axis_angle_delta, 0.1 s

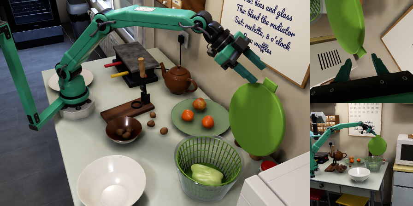R 746 -85 406, 83 -9 -55, 27 93 25, 55. Camera 706 -834 821, -28 74 -61, 94 35 0

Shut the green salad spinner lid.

position: 0.1 0.0 0.0; rotation: -0.61 -0.39 0.69 0.6
